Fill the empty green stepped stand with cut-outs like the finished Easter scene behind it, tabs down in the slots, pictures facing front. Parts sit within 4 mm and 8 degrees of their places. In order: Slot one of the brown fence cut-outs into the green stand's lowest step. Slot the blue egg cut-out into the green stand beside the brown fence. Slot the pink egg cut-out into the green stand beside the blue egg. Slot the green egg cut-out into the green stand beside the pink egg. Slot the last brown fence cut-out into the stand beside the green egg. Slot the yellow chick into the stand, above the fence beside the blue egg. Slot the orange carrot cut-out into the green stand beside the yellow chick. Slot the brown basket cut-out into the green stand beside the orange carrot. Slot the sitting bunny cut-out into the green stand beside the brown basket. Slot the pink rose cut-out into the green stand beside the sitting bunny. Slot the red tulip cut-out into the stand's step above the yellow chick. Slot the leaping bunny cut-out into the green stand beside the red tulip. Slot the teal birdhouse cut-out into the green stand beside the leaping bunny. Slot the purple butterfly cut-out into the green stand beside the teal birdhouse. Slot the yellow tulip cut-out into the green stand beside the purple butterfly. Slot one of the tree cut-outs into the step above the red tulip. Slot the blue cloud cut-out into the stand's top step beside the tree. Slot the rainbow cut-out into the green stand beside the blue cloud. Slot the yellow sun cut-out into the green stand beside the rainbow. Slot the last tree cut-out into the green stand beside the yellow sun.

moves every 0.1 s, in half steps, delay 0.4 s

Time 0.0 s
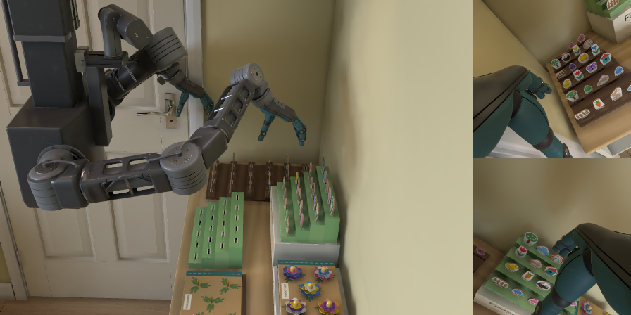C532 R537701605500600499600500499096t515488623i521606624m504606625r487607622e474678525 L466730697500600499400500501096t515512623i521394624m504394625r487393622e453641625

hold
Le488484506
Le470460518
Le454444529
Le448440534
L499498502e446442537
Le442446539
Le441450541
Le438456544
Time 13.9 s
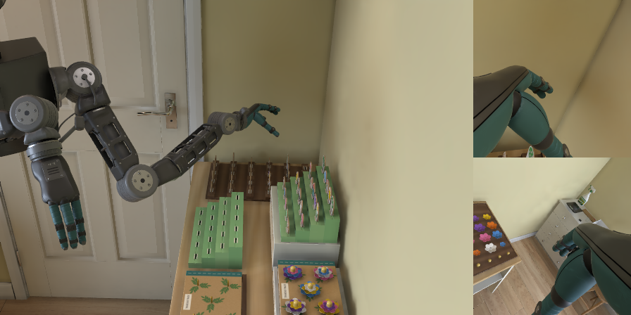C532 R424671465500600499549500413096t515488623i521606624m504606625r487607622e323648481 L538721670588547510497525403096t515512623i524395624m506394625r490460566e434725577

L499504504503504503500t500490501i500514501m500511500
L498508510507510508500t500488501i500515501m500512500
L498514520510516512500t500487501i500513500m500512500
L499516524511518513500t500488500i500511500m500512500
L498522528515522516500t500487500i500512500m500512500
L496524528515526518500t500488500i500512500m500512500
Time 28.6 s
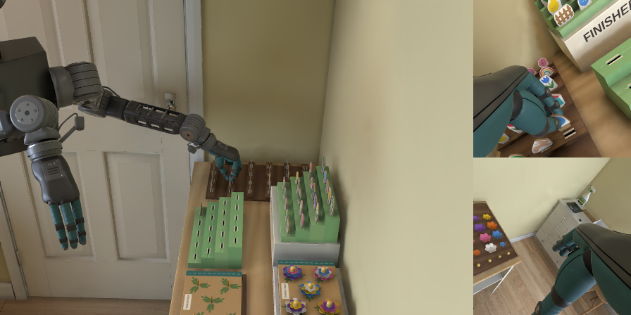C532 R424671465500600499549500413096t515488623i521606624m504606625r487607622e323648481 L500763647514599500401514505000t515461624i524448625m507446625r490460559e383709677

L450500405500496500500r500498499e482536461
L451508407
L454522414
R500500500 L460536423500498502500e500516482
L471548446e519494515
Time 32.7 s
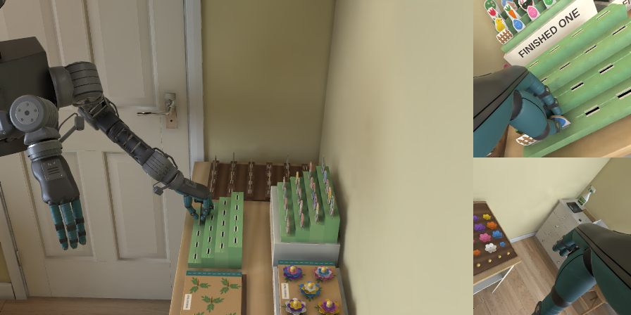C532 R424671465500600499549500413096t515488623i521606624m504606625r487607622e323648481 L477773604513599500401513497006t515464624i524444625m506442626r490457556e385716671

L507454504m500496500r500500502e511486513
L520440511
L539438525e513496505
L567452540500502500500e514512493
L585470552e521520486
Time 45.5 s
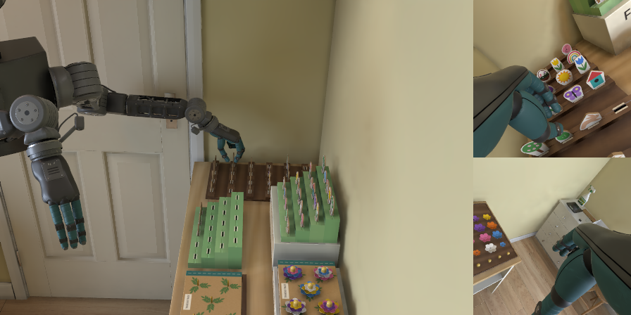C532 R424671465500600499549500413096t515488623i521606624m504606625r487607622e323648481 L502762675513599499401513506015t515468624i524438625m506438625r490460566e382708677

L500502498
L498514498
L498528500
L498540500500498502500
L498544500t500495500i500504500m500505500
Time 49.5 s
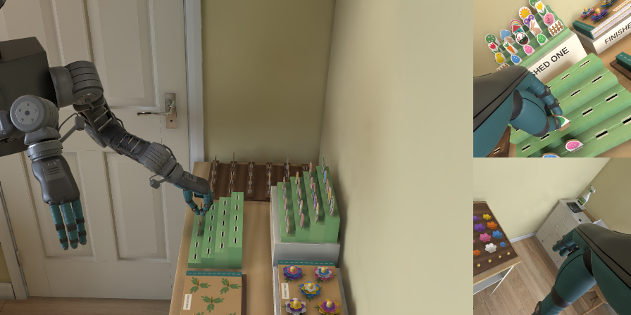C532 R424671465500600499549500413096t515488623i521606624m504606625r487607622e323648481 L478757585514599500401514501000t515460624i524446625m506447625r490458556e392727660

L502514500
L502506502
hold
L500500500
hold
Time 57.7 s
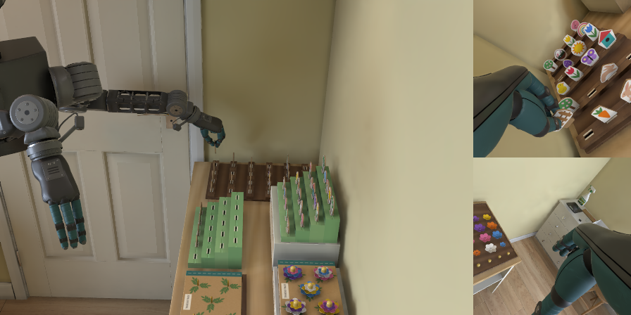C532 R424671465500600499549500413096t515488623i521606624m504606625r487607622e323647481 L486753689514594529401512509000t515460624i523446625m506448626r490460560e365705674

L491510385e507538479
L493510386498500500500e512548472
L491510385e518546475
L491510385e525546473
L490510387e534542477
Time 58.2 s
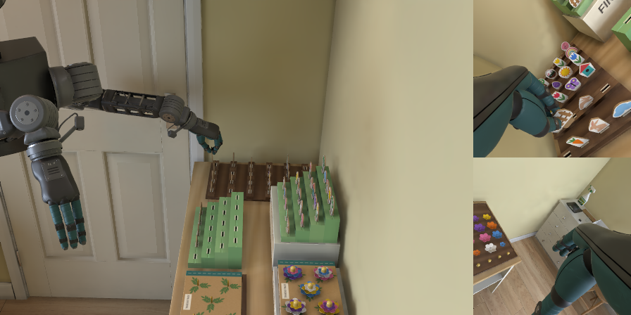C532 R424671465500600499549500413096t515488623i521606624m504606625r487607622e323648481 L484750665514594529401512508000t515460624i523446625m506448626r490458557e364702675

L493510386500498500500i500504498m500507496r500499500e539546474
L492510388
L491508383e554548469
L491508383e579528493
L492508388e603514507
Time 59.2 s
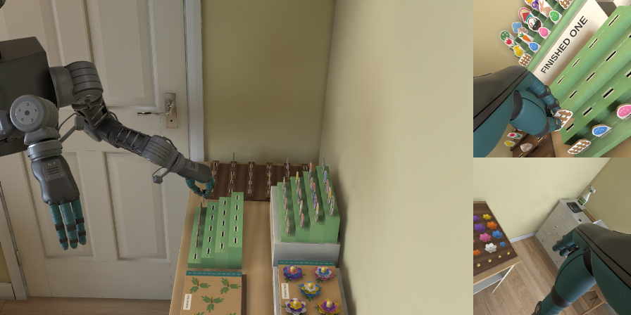C532 R424671465500600499549500413096t515488623i521606624m504606625r487607622e323648481 L479755606515595529401513507000t515460624i524446625m506448625r490457556e387723664

L491516393500498500500e540536413
L491526404
L493542429
L495552458
L498546483
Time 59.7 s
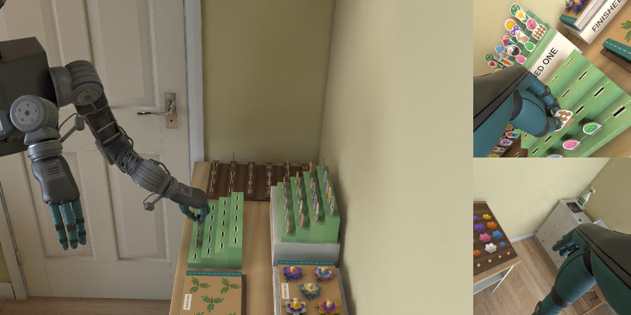C532 R424671465500600499549500413096t515488623i521606624m504606625r487607622e323648481 L476757577515595529401513506000t515460624i524446625m506448625r490457556e403735646

L499532496
L500516500
hold
hold
hold
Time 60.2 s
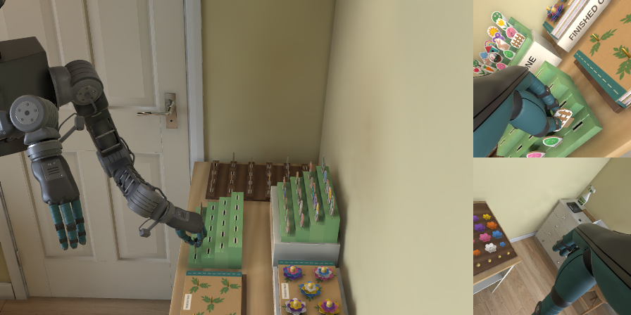C532 R424671465500600499549500413096t515488623i521606624m504606625r487607622e323648481 L475767564514595529401513505000t515460624i524445625m506448625r490457556e406739633

L500500500500504500500
L498502502500512500500
L498502502502518500500
L498502502502518500500
L498500500502514500500
L500502500500508500500t499489496m500509495
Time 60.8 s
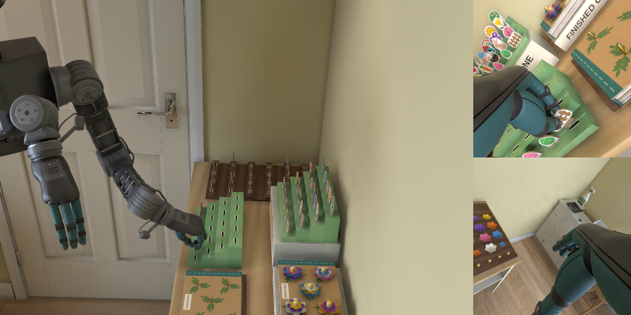C532 R424671465500600499549500413096t515488623i521606624m504606625r487607622e323648481 L475769564515595529401513507000t515460624i524445625m506448625r490457556e405739634

L500506500
L500508502
L500510500
L500512500
L500512500
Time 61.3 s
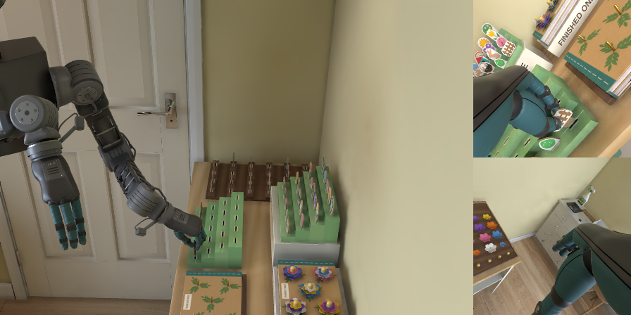C532 R424671465500600499549500413096t515488623i521606624m504606625r487607622e323648481 L475769564518594528403513519000t515460624i524445625m506448625r490457556e406738639

L500512500e505498503
L500496500
hold
hold
hold
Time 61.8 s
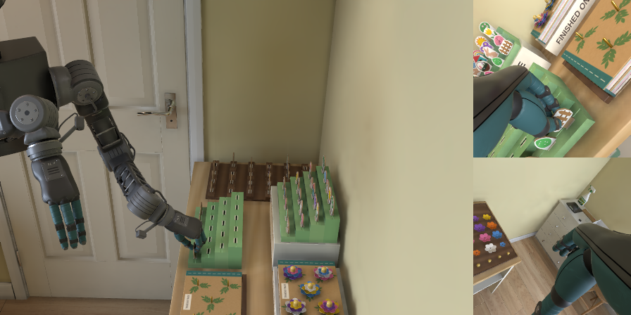C532 R424671465500600499549500413096t515488623i521606624m504606625r487607622e323648481 L475772564518594528403513519000t516461624i524445625m507449625r490457556e405738639

hold
hold
hold
L500492502
L500486502
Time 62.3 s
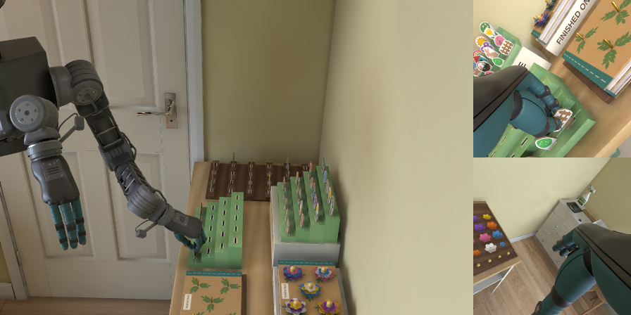C532 R424671465500600499549500413096t515488623i521606624m504606625r487607622e323648481 L475771564518594528403513519000t516461624i524445625m507449625r490457556e406737639

hold
hold
L500502498
hold
hold
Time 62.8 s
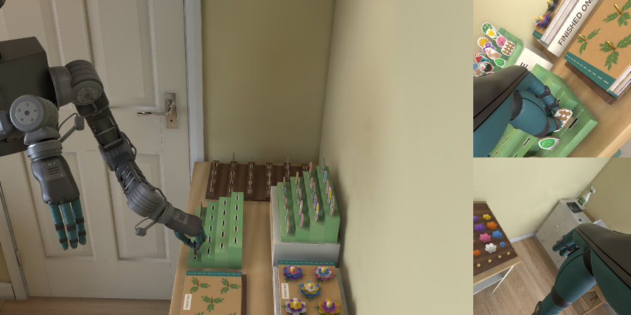C532 R424671465500600499549500413096t515488623i521606624m504606625r487607622e323648481 L475769564518594528403513519000t516461624i524445625m507449625r490457556e406737640

hold
L502498500503500507500
L504496499506502512500
L507494497507502516500
L505494497505502513500
L502498498504502509500
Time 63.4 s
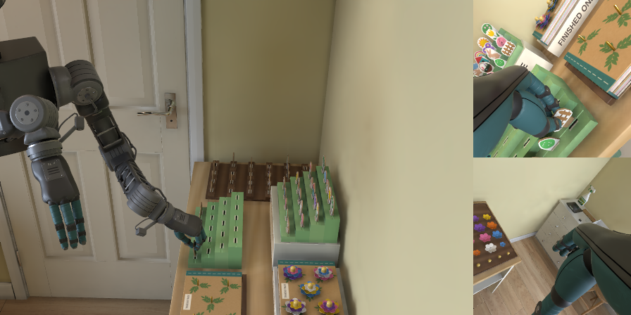C532 R424671465500600499549500413096t515488623i521606624m504606625r487607622e323648481 L475769564518594528403513519000t516461624i524445625m507449625r490457556e406737639

L502502500
L500504500
hold
hold
hold
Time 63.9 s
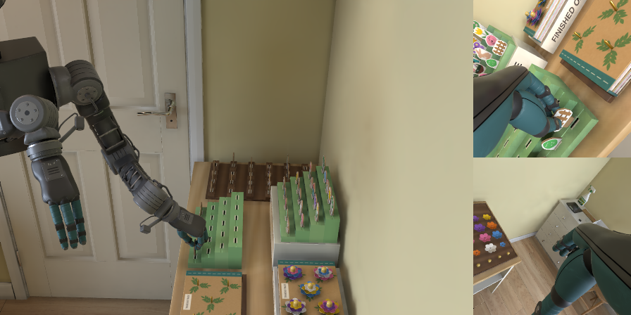C532 R424671465500600499549500413096t515488623i521606624m504606625r487607622e323648481 L476768564509594532402502521000t516461624i524445625m507449625r490457556e409738636

hold
L500500498
L500502498
L500506498t500488496m498508496
L500512500
L500514500
L500512500
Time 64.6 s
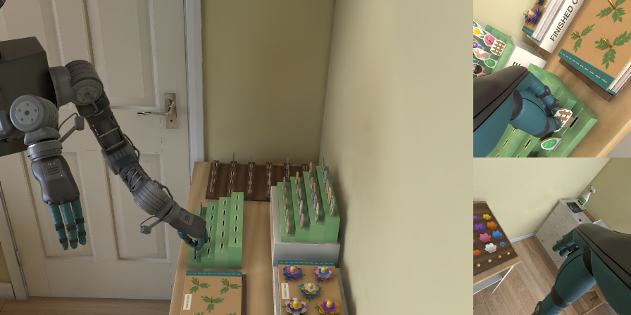C532 R424671465500600499549500413096t515488623i521606624m504606625r487607622e323648481 L476769564508594532402501521000t516461624i524445625m507449625r490457556e409738635

L500512500
L500512500
L500510500
hold
L502502500
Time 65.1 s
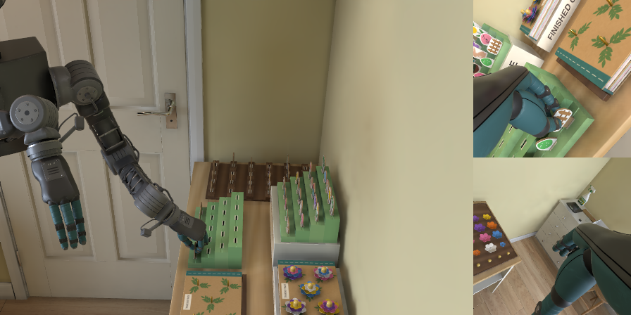C532 R424671465500600499549500413096t515488623i521606624m504606625r487607622e323648481 L476771563508594532402501521000t516460624i524445625m506449625r490457556e409738635

hold
hold
Lt500492497i499502499m500505497
Lt500498500i500501500m500501500
L498500500t500502500i500498500m500498500
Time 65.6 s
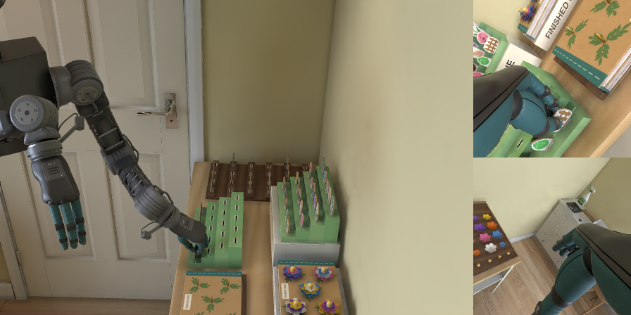C532 R424671465500600499549500413096t515488623i521606624m504606625r487607622e323648481 L476773563508594532402501521000t516460624i524445625m506449625r490457556e409738635

Lt500503500i500497500m500497500
hold
hold
Li500501500m500497500r500501504
Li500501500r500502506
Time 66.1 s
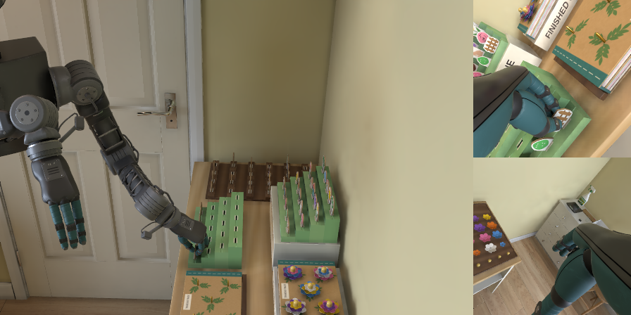C532 R424671465500600499549500413096t515488623i521606624m504606625r487607622e323648481 L476773563508594532402502521001t516462625i524444625m506448626r490457556e409738635

L498498502r500503507
L498492502r500501505
L498486500t499500500r500500504
L500474498r500500503
L500462498
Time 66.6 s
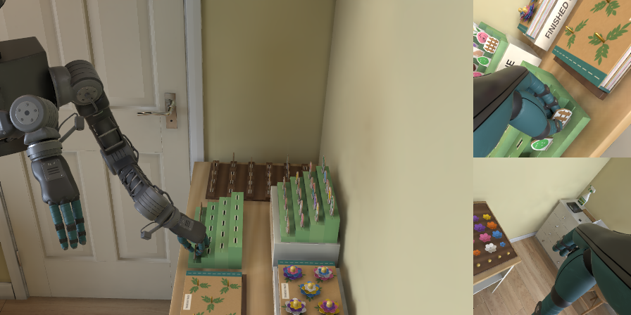C532 R424671465500600499549500413096t515488623i521606624m504606625r487607622e323648481 L476773563508594532402502521005t516464624i524443625m506444625r490458559e408738635

L502446500
L500438500t500505500i500495500m500495500
L500444500
L503458507
L510476529500498500500
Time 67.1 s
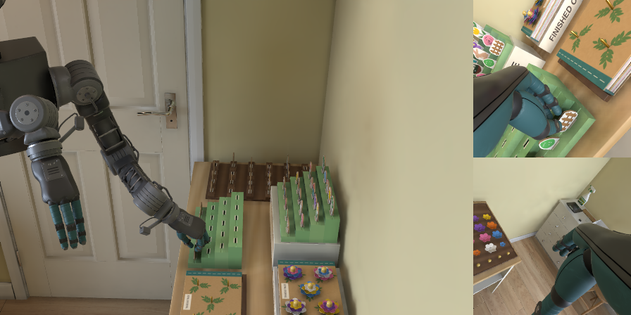C532 R424671465500600499549500413096t515488623i521606624m504606625r487607622e323648481 L475768563508594532402502521006t515464624i524443625m506443625r490460566e409738635

L519488553
L527498580498498500500
L532502595496498499500
L536504606496498499500
L537504609497498497500
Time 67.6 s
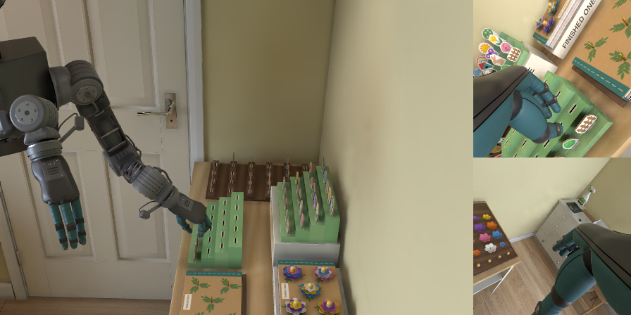C532 R424671465500600499549500413096t515488623i521606624m504606625r487607622e323648481 L476756565509594532402502521015t515468624i524438625m506438625r490460566e411738635

L539504611495496497500e460464569
L539506611495496497500e459464563
L539506611495496497500e460464552
L537506609495496497500e461466545
L537504609495494497500e465468539
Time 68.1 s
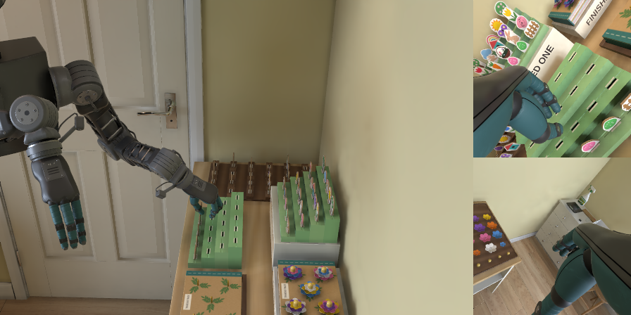C532 R424671465500600499549500413096t515488623i521606624m504606625r487607622e323648481 L484756589509595530402503519016t515469624i524438625m506438625r490460566e403732652

L537504611495494495500e470470534
L537504611495494495500e475470531
L537506611495496497500
L539506609493496496500
L539504609493496496500
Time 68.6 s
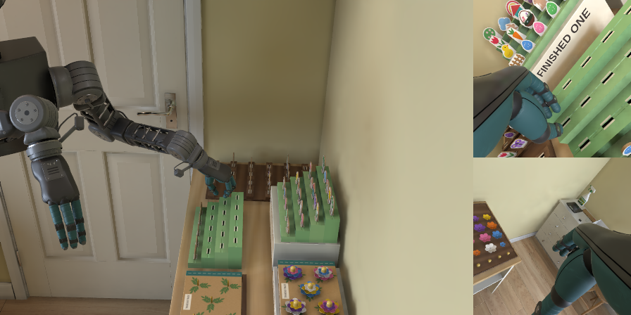C532 R424671465500600499549500413096t515488623i521606624m504606625r487607622e323648481 L494758617510596525401506515016t515469624i524438625m506438625r490460566e394723665

L537504609495496497500e498490510
L537504609497496497500e503496503
L537506609497496497500e510490508
L537506609497496497500e520494504
L537506609497498497500e524498503
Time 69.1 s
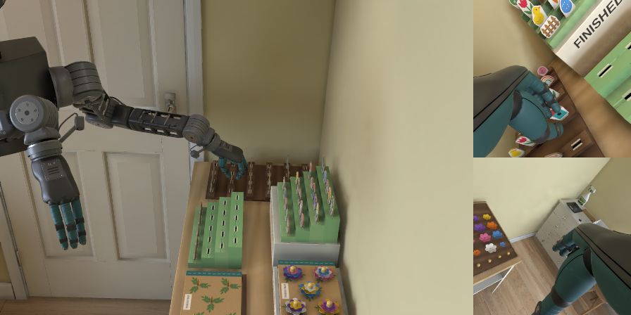C532 R424671465500600499549500413096t515488623i521606624m504606625r487607622e323648481 L504759645512597520401510511016t515469624i524438625m506438625r490460566e390715672

L535508600497498497500
L531506589
L525506573
L516508547
L508508526
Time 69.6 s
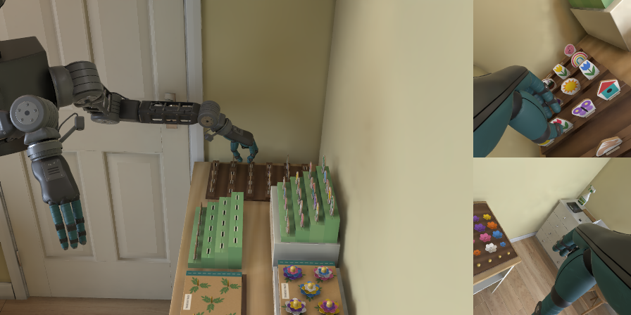C532 R424671465500600499549500413096t515488623i521606624m504606625r487607622e323648481 L514761673513598516401512508016t515469624i524438625m506438625r490460566e394714674

L504504511
hold
hold
L498516498
L499532496
